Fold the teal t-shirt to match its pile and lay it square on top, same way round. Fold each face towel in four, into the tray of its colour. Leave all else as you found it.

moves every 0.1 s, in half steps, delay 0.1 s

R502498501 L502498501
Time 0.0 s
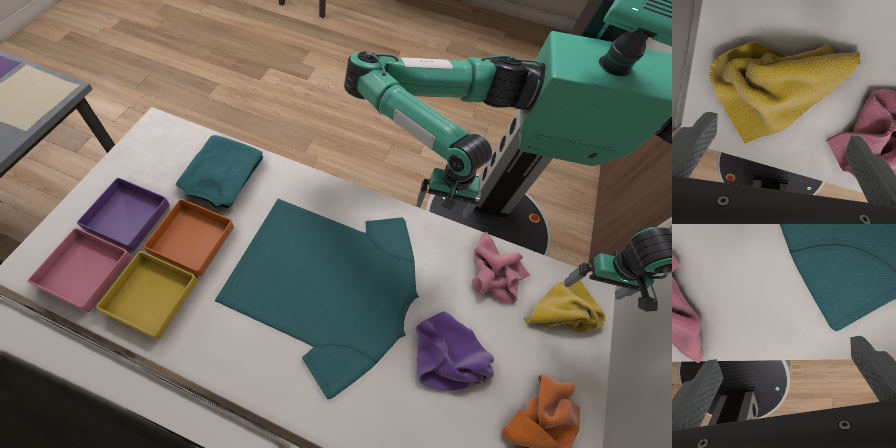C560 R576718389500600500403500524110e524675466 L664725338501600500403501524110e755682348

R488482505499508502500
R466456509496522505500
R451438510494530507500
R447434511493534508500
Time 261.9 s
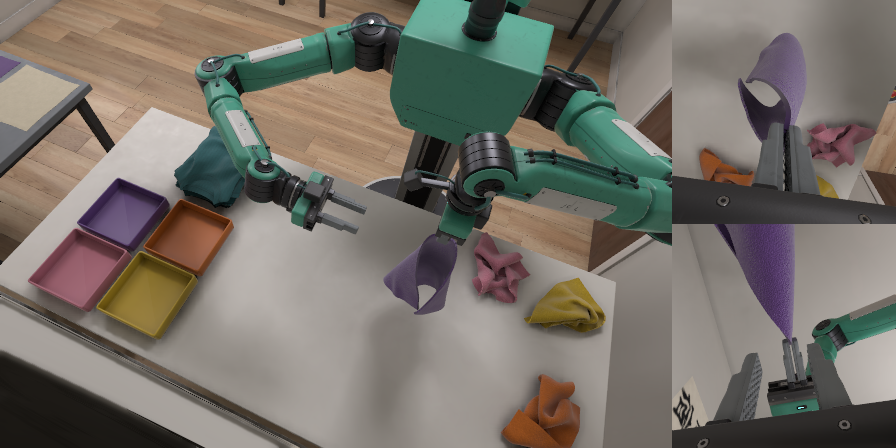C560 R518672353593509465536500593040e431677458 L555664338500600500539500592003e645632338

hold
hold
hold
hold
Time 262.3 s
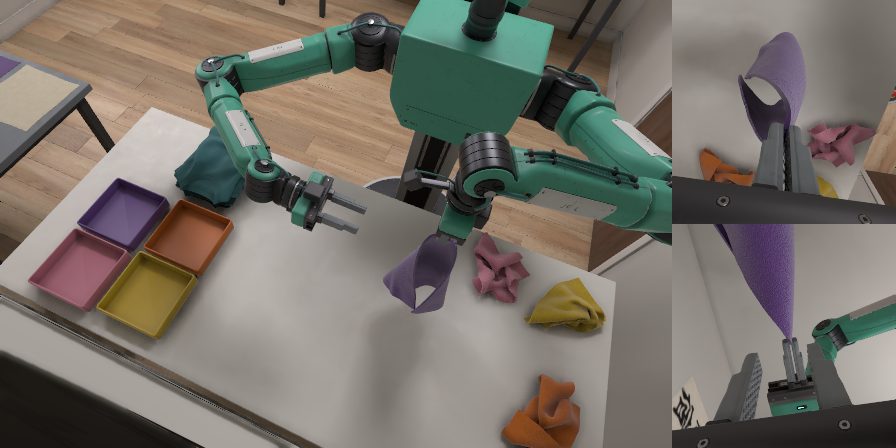C560 R518672353593509465536500593040e431677458 L555664338500600500539500592003e645632338

hold
hold
hold
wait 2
R528496491
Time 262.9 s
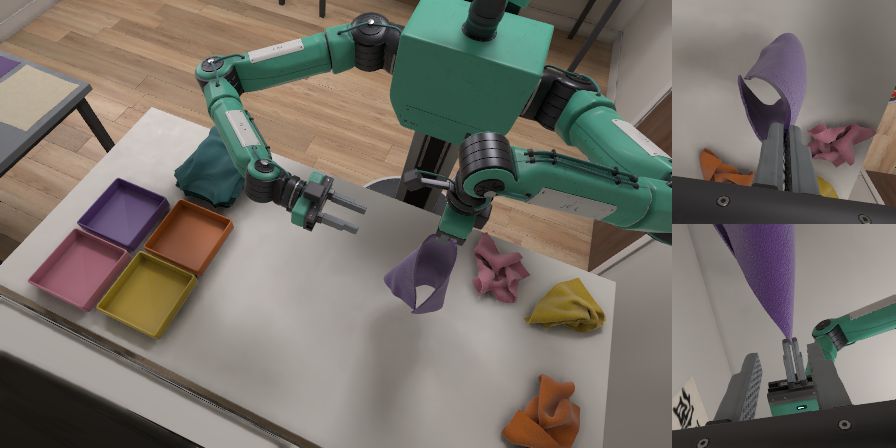C560 R518672353593509465536500593040e431677458 L555664338500600500539500592003e645632338

R554494481
R568492474500502500500
R566492474
R564492475
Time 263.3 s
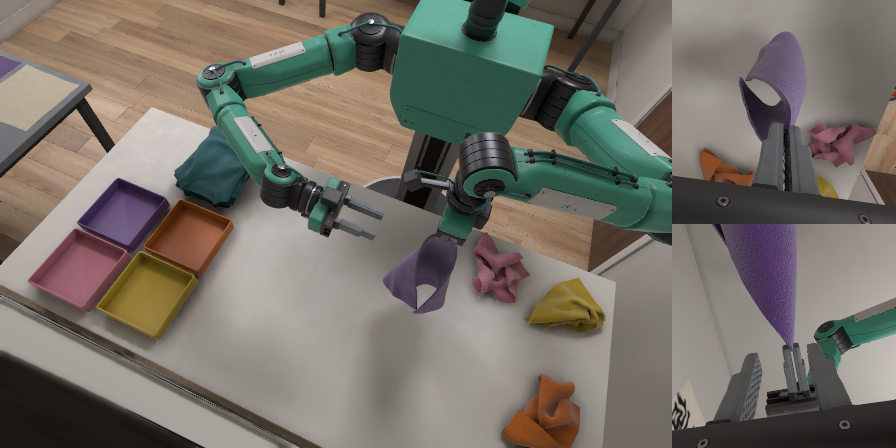C560 R530671348593509464536500593040e434677449 L555664338500600500539500592003e645632338

R564492475
R564492475500502500500e522488446
R561492476e524484447
R552496480
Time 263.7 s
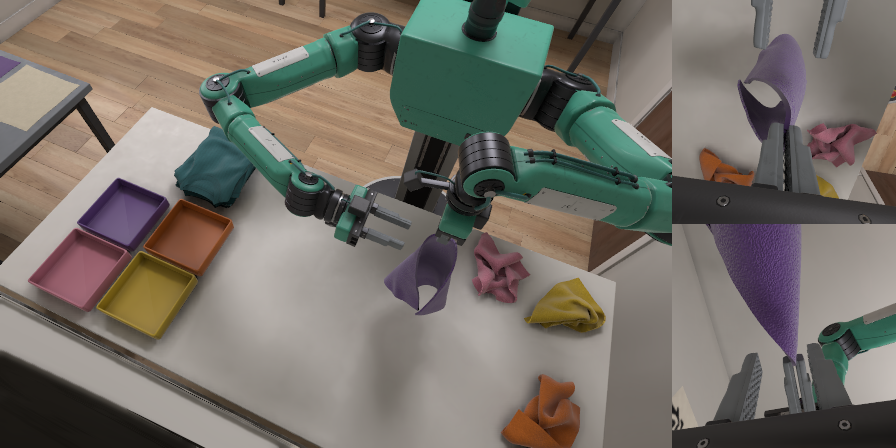C560 R543670343593509463537500593040e438674438 L555664338500600500539500592003e645632338

R540498485500502500497
R533498489
R533496489
R535498487
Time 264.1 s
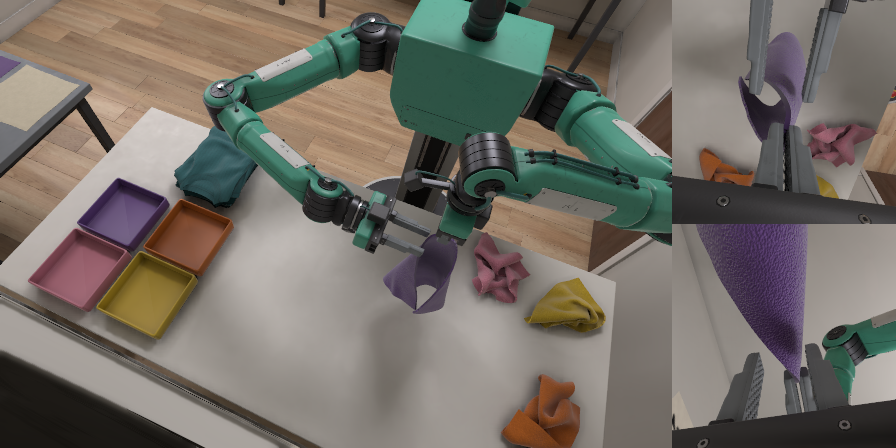C560 R551670339592509463537500593037e442673432 L555664338500600500539500592003e645632338

R533500489500500500496
R523500494
R513500500498500499496
R505500504
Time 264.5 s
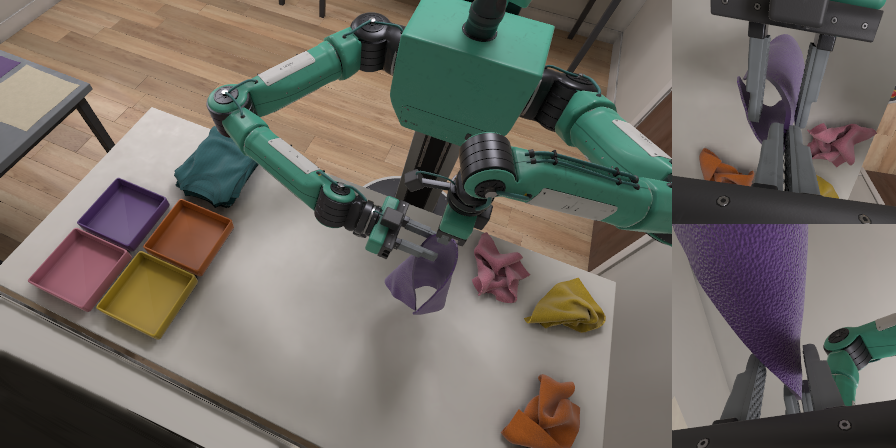C560 R555670337592509463537500593029e444673428 L555664338500600500539500592003e645632338

R505504506500500500496
R503506505
R503508503500500500496
R501518502
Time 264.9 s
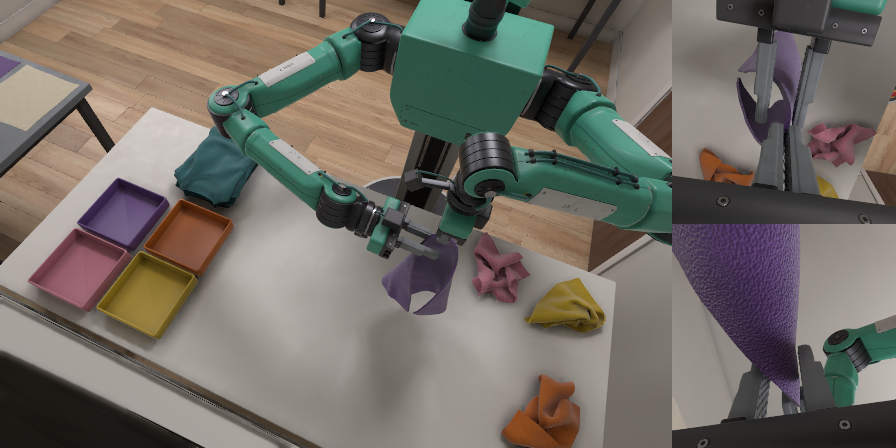C560 R556671338592508463537500593021e444674428 L555664338500600500539500592003e645632338

R501530502499500502496
R501536502
R501536502500500500496
R501536502
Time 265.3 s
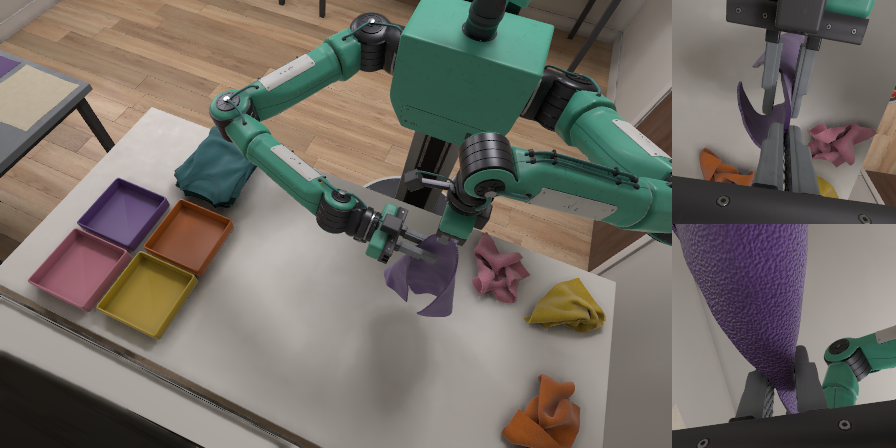C560 R556678338592509463537500593013e444679429 L555664338500600500539500592003e645632338

R501538502
R501536502
R501536502
R499536502
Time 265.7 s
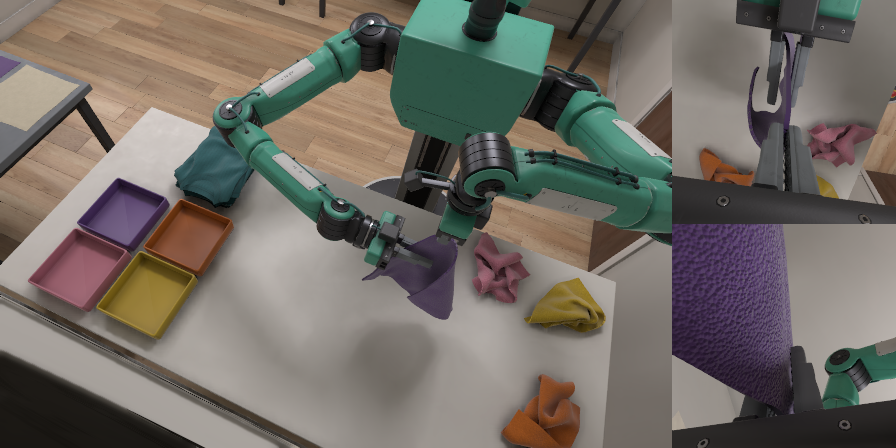C560 R556688338592509463537500593013e445685430 L555664338500600500539500592003e645632338

R499534502e506520500
R497532503
R492532506
R489532507
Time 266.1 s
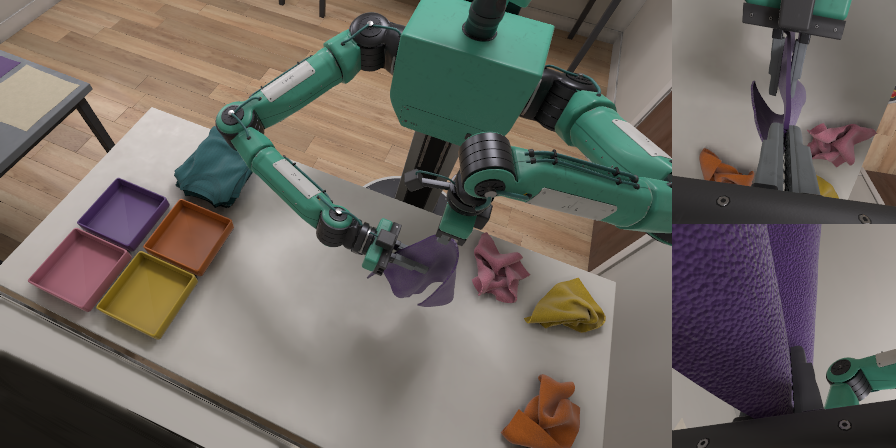C560 R555695338592509463537500593013e445690431 L555664338500600500539500592003e645632338

R489530507
R489530507
R489530507
R489532507
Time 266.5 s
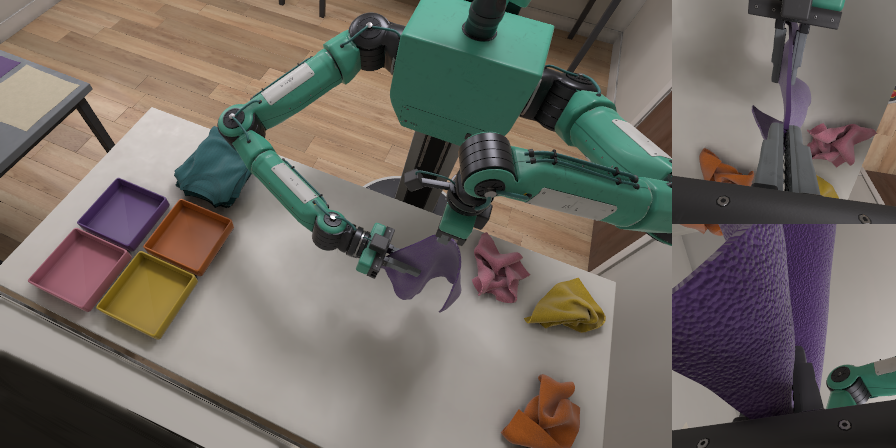C560 R552701339592509463537500593013e445695434 L555664338500600500539500592003e645632338

R489532507
R489532507
R489530507
R489530507
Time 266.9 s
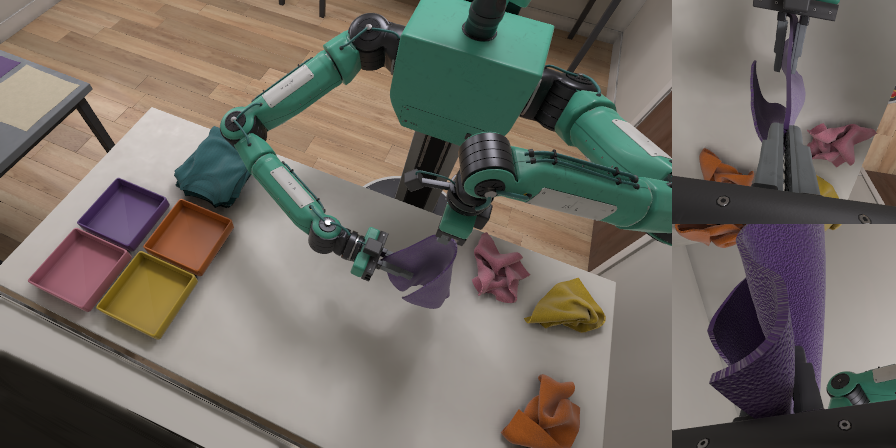C560 R550708340592509463537500593013e446699437 L555664338500600500539500592003e645632338

R489528507499500502500
R485522508504500507500
R480512511506500514500
R478506512507500519500
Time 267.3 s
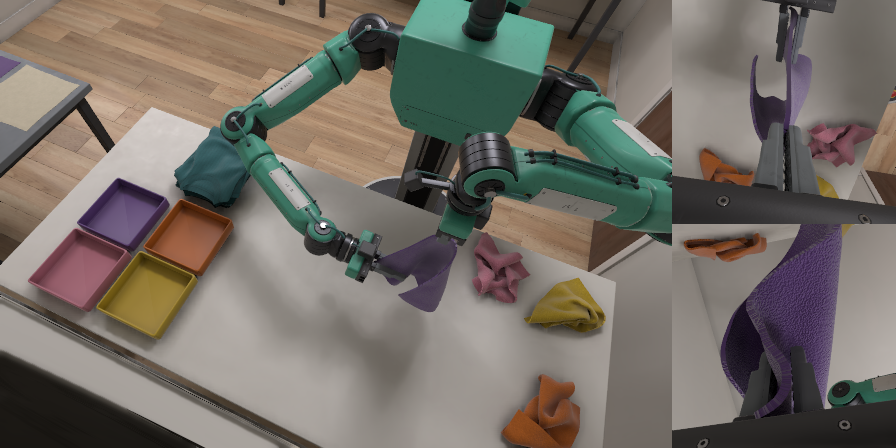C560 R547713342592514463538500593013e444698439 L555664338500600500539500592003e645632338

R478506512506500521500
R478506512507500519500
R478506512509500519500
R478506512509500519500e487440496
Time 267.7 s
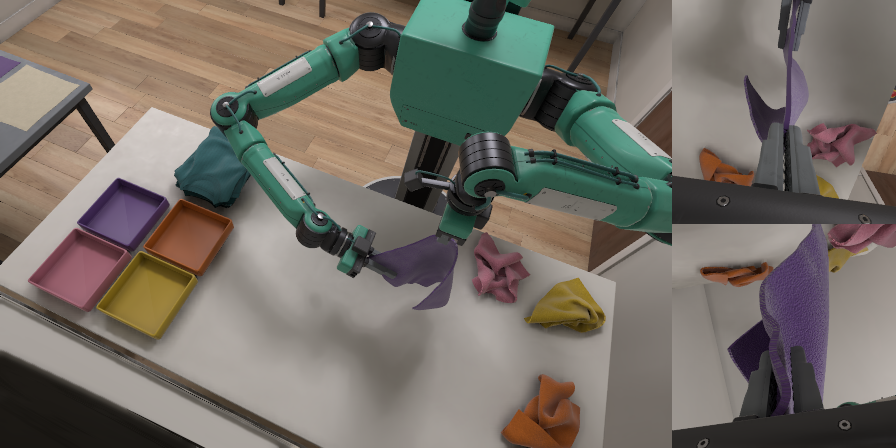C560 R542715344589529464538500593013e440687440 L555664338500600500539500592003e645632338

R480506511507498519500
R488504507505500512500
hold
R499498502
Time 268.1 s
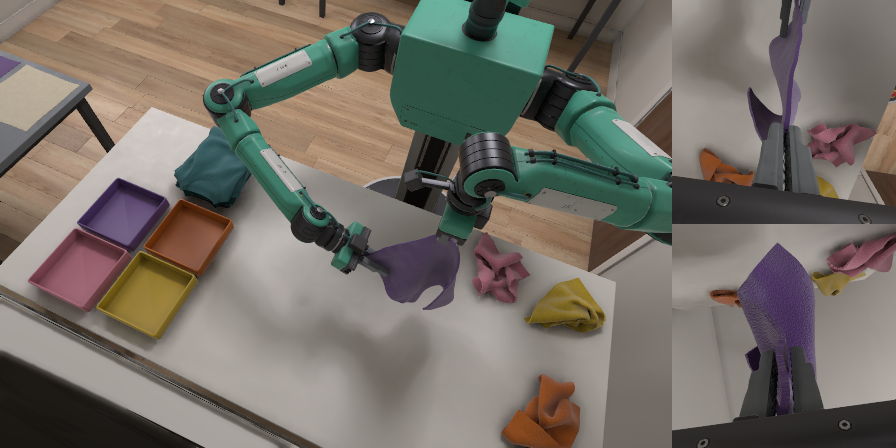C560 R539716345586537465538500593013e438679439 L555664338500600500539500592003e645632338

hold
hold
hold
hold
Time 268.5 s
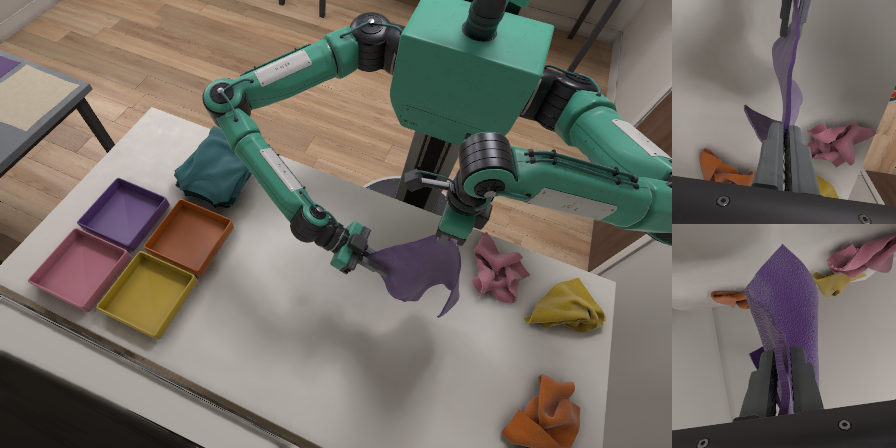C560 R538716345586537465538500593013e438679440 L555664338500600500539500592003e645632338

hold
hold
hold
hold
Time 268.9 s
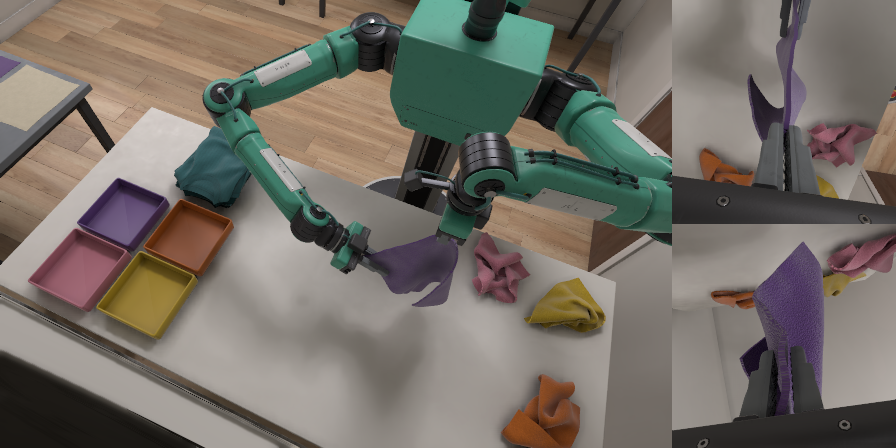C560 R538716345586537465538500593013e438679440 L555664338500600500539500592003e645632338

hold
hold
hold
hold
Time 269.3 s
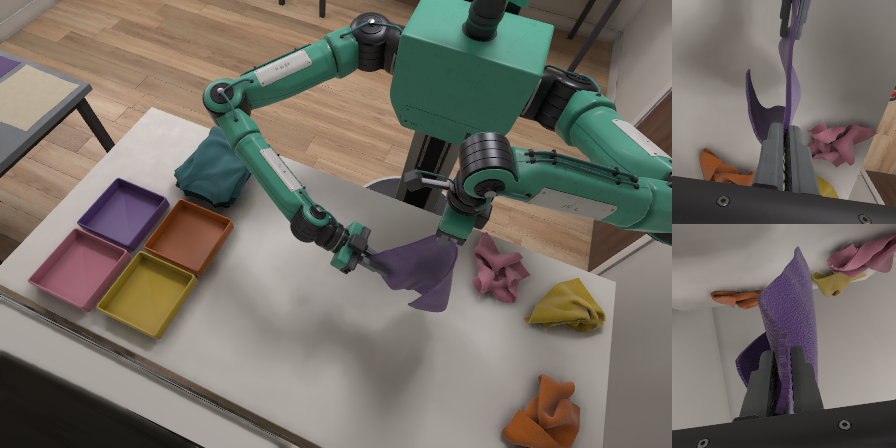C560 R538716345586537465538500593013e438679440 L555664338500600500539500592003e645632338

hold
hold
hold
hold
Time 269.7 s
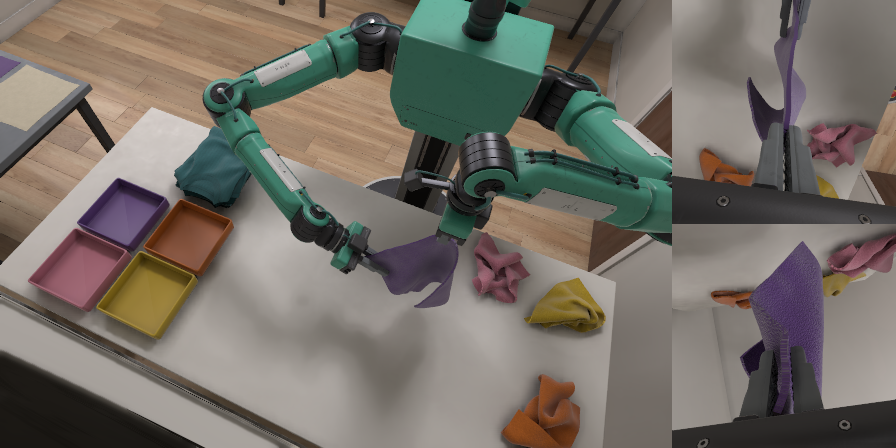C560 R538716345586537465538500593013e438679440 L555664338500600500539500592003e645632338

hold
hold
hold
hold
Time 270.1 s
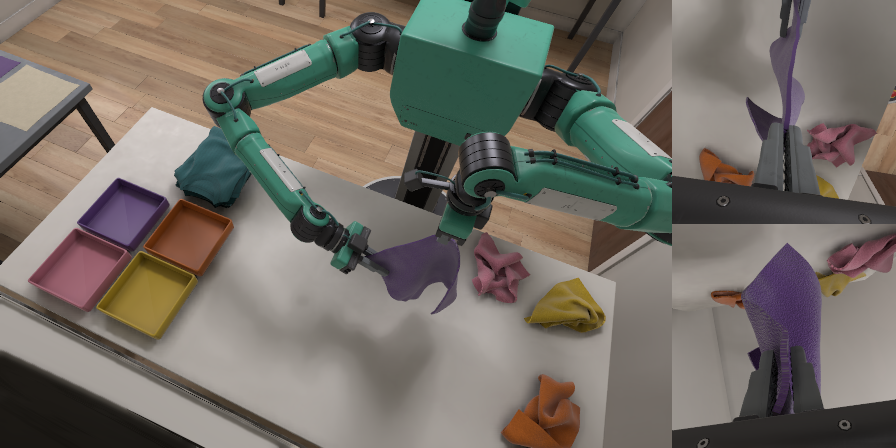C560 R538716345586537465538500593013e438679440 L555664338500600500539500592003e645632338

hold
hold
hold
hold
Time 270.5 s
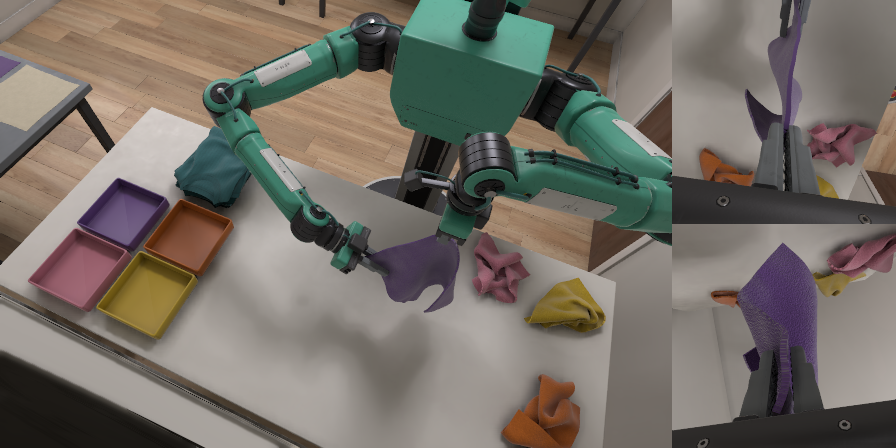C560 R538716345586537465538500593013e438679440 L555664338500600500539500592003e645632338

hold
hold
hold
hold
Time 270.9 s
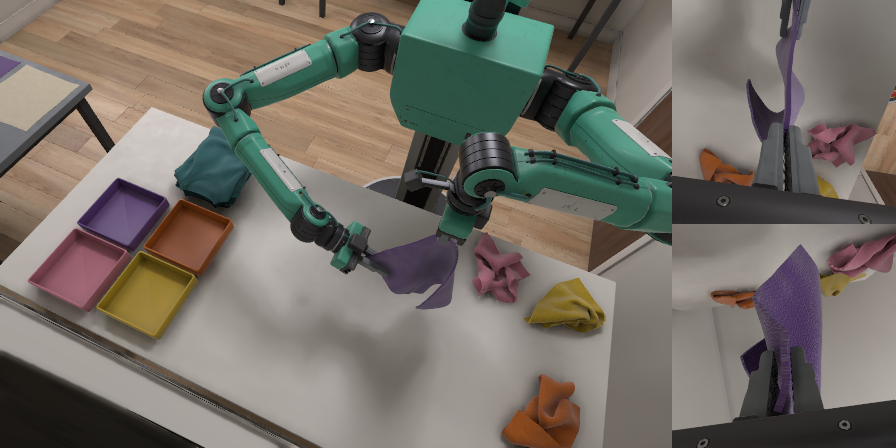C560 R538716345586537465538500593013e438679440 L555664338500600500539500592003e645632338

hold
hold
hold
hold
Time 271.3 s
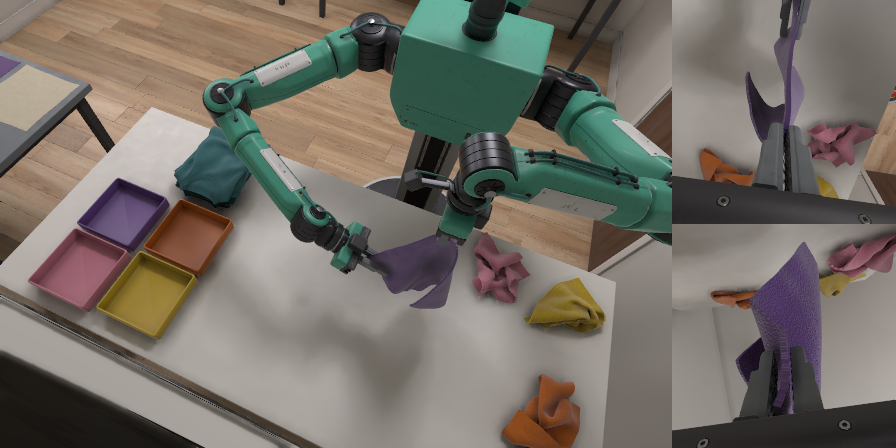C560 R538716345586537465538500593013e438679440 L555664338500600500539500592003e645632338

hold
hold
hold
hold
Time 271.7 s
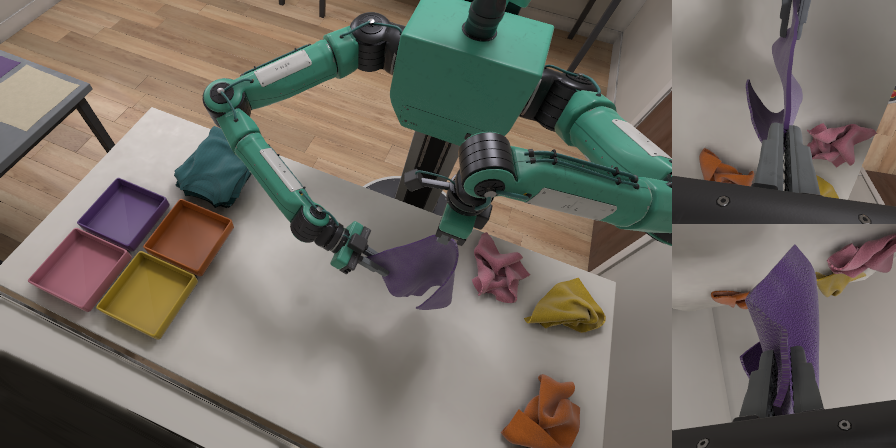C560 R538716345586537465538500593013e438679440 L555664338500600500539500592003e645632338

hold
hold
hold
hold
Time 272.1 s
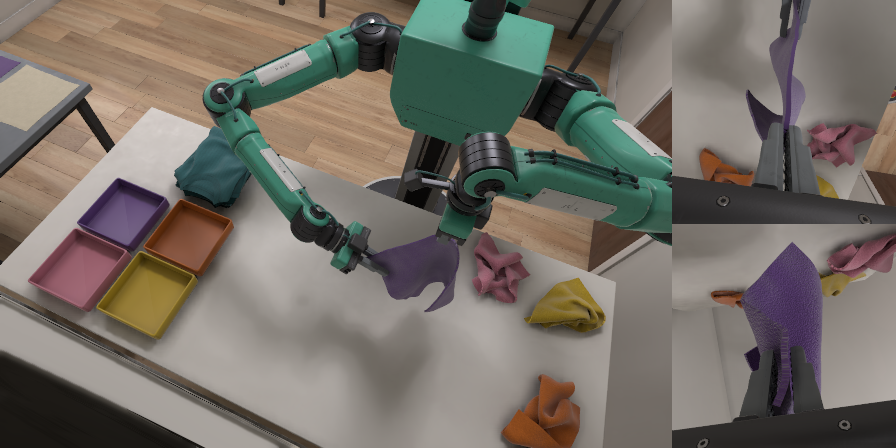C560 R538716345586537465538500593013e438679440 L555664338500600500539500592003e645632338

hold
R501498502
R492496506
R483492509
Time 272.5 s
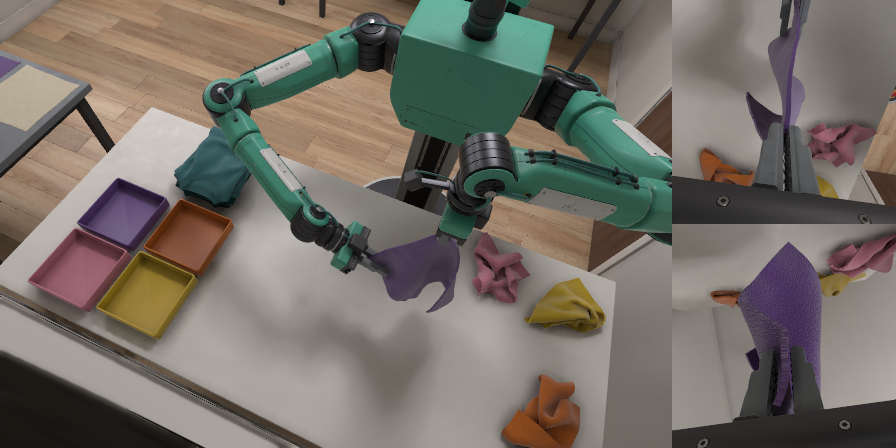C560 R538715346586537465538500593013e438679440 L555664338500600500539500592003e645632338

R478490512
R480490511
R488494507
hold
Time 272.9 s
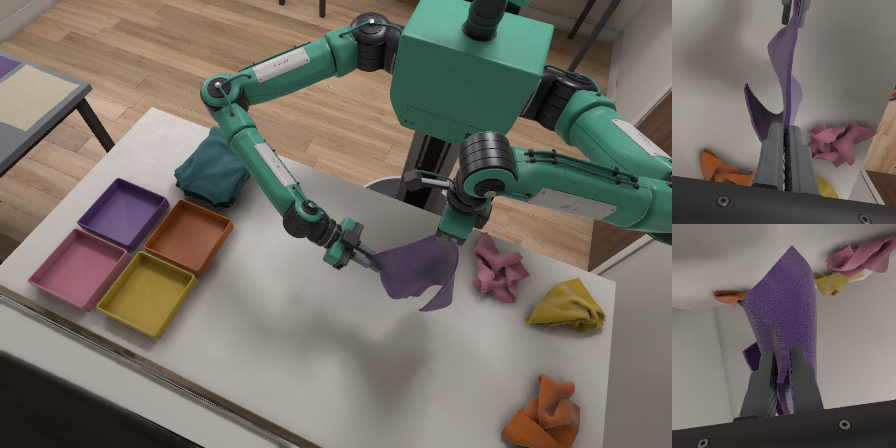C560 R533714348586537465538500593013e436678444 L555663338500600500539500592003e645632338

hold
hold
R501498502
hold
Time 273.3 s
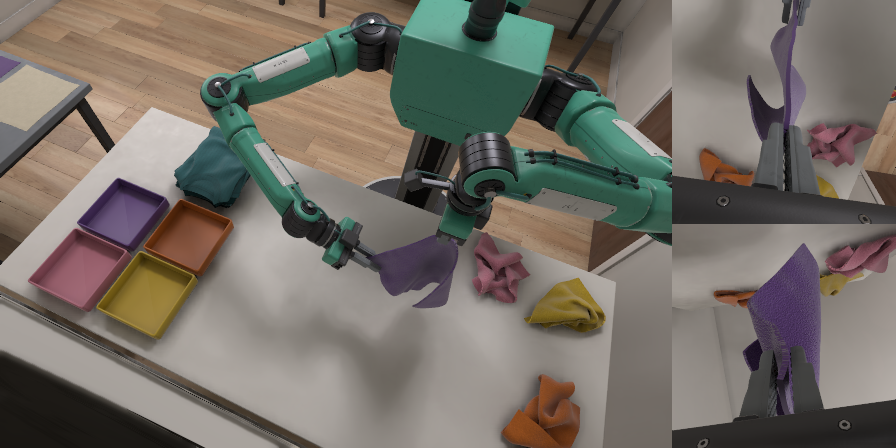C560 R533714348586537465538500593013e436678444 L555664338500600500539500592003e645632338

hold
hold
hold
hold
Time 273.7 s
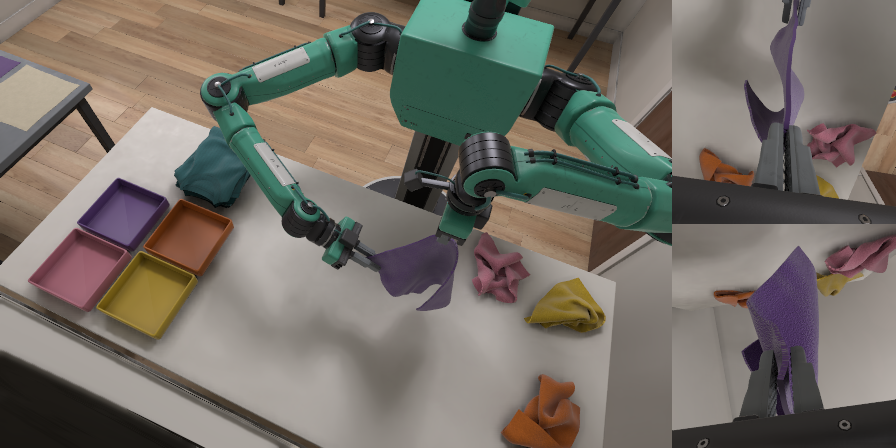C560 R533714348586537465538500593013e436678444 L555664338500600500539500592003e645632338

hold
hold
hold
hold
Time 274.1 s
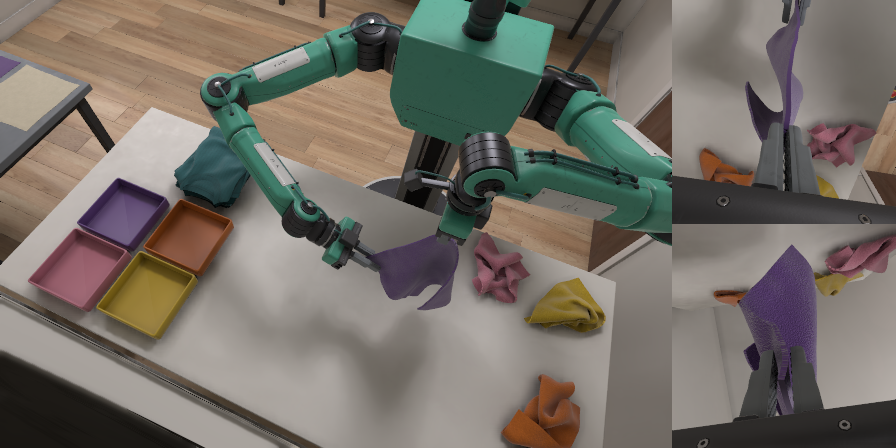C560 R533714348586537465538500593013e436678444 L555664338500600500539500592003e645632338

hold
hold
hold
hold
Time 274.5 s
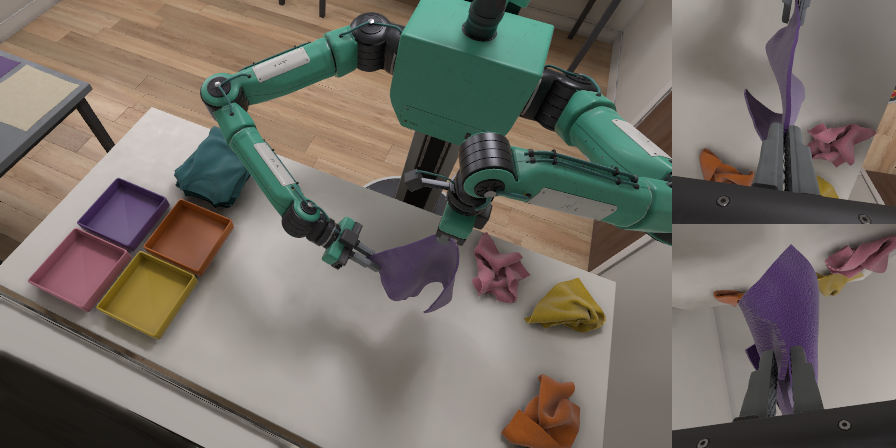C560 R533714348586537465538500593013e436678444 L555664338500600500539500592003e645632338

hold
hold
R501498502500498500496
hold
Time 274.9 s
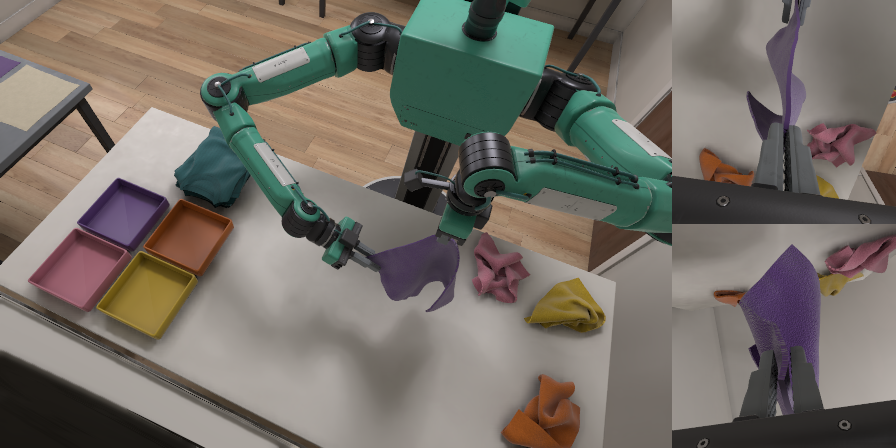C560 R533714348586537466537500593007e436678444 L555664338500600500539500592003e645632338

R502498501500500500497
hold
hold
hold
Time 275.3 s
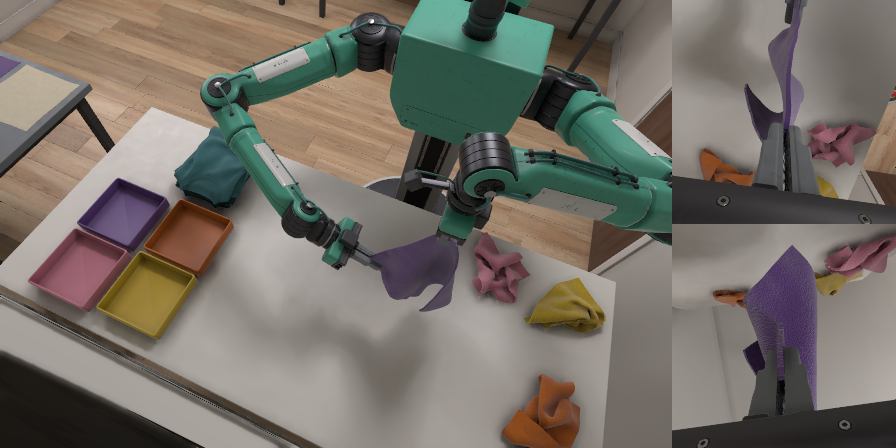C560 R533714347586537466537500593003e436679444 L555664338500600500539500592003e645632338

R501498502500500500497
hold
hold
R502498501500500500504
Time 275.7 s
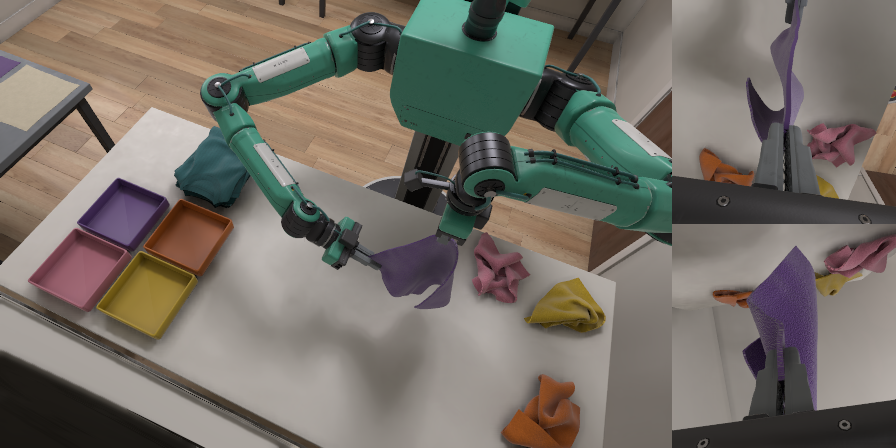C560 R533714348586537466537500593003e436679444 L555664338500600500539500592003e645632338

hold
hold
hold
hold
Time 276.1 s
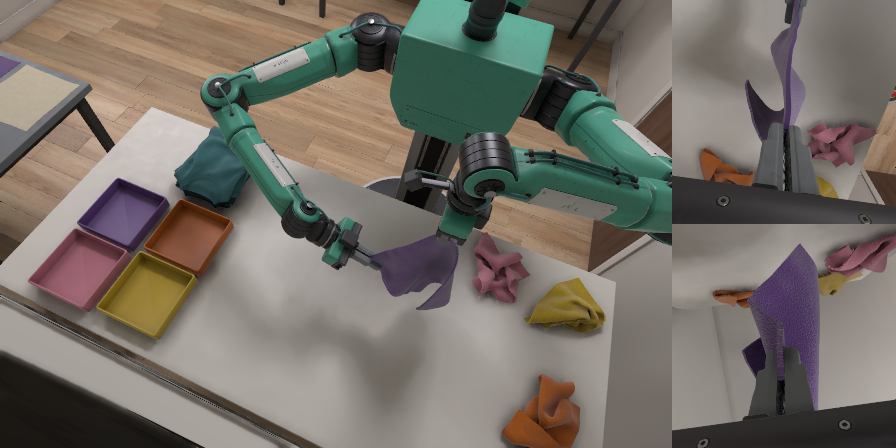C560 R533714347586537466537500593003e436679444 L555664338500600500539500592003e645632338

hold
hold
hold
hold
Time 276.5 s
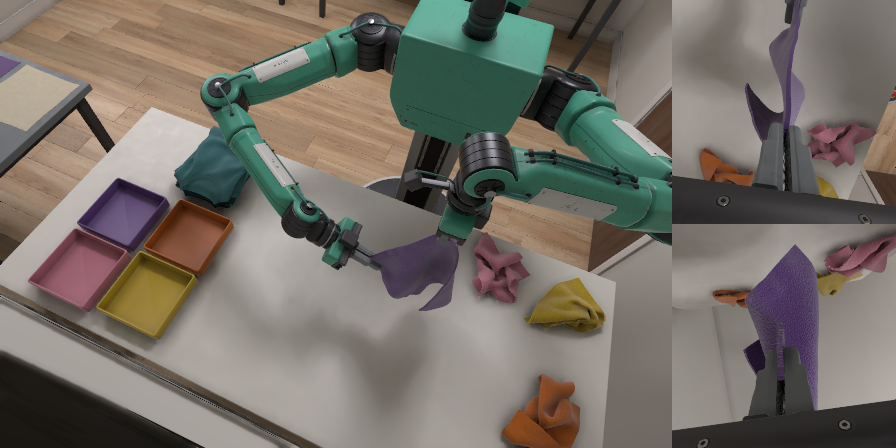C560 R533714347586537466537500593003e436679444 L555664338500600500539500592003e645632338

hold
hold
hold
hold
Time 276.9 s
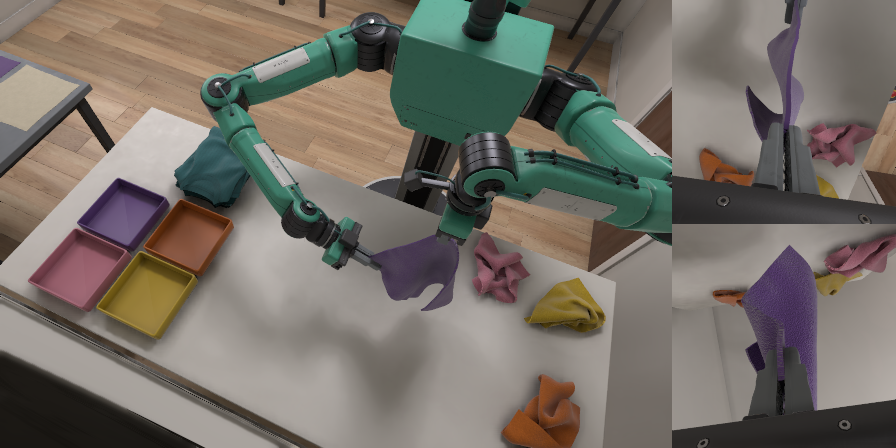C560 R533714347586537466537500593003e436679444 L555664338500600500539500592003e645632338

hold
hold
hold
hold
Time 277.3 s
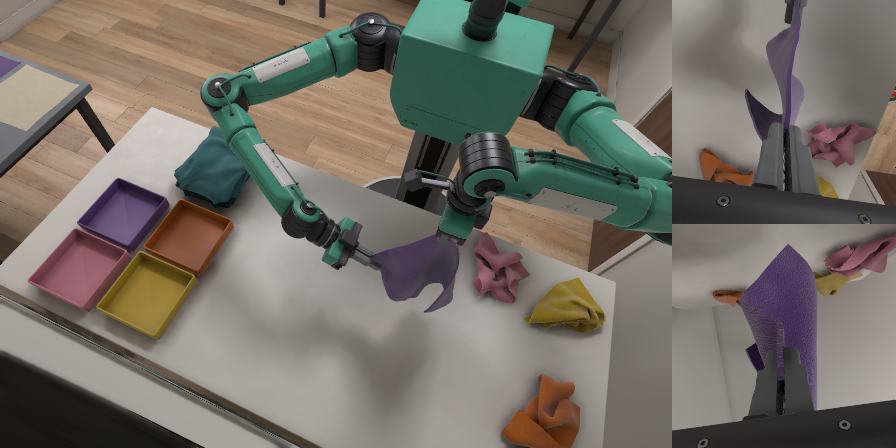C560 R533714347586537466537500593003e436679444 L555664338500600500539500592003e645632338

R497494510500500506500 L507498504501500502500
R492486519503500511500 L512496508502500507500
R489480522506502514500 L517496511503500509500
R491480522508502517500 L519496512505500510500
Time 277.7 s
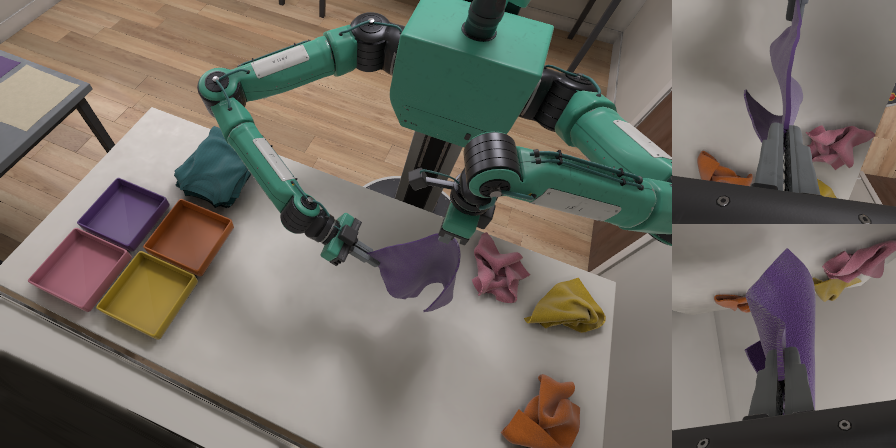C560 R531712351583545466538500592003e435672445 L557663340496600502539500592003e649633338

R491478524507500519500 L519498512505502512500
R486476527507500519500 L521500513505502512500
R485474529508500521500 L523502515507500512500
R486472531510500522500e500428508 L523504515506500514500
